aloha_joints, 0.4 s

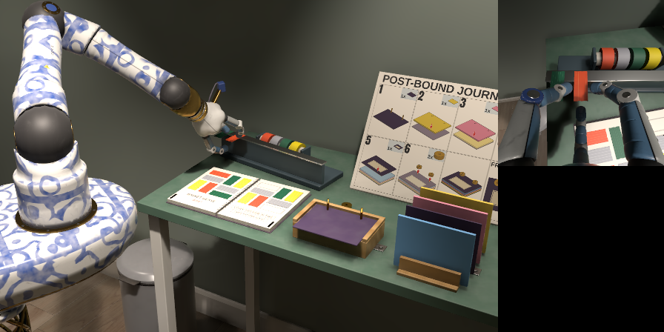R joints -78 62 -66 123 138 43 23, 576 224 88, 70 24 -67, -3 -93 -37, 39, tips 0 -24 147, 21 12 147, -29 17 147. Torso joints 506. Base. Camera -172 -1184 762, 45 78 -43, 86 -50 -1
[-1.358, 1.083, -1.152, 2.147, 2.411, 0.745, 0.400, 0.27, 0.000, -0.024, 0.147, 0.021, 0.012, 0.147, -0.029, 0.017, 0.147, 0.506, 0.000, 0.000, 0.000]

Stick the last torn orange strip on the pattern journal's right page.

[-1.355, 1.089, -1.151, 2.141, 2.415, 0.750, 0.401, 0.24, 0.000, -0.023, 0.147, 0.020, 0.011, 0.147, -0.024, 0.014, 0.147, 0.506, 0.000, 0.000, 0.000]
